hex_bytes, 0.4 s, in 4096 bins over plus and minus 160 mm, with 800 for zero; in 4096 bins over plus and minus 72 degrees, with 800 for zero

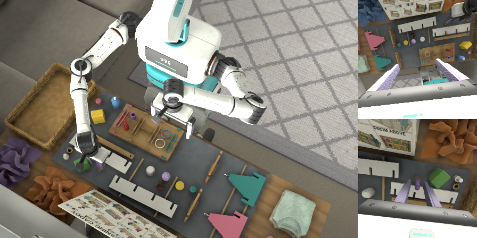R -312 1501 527, 0 100 0, -89 0 46, 42. L 11 1193 566, 0 100 0, -87 0 49, 128. Base. Camera 1583, 3 89 45, 100 -3 0

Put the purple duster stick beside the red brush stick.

805802800800800800F30800800800800800800000800800800
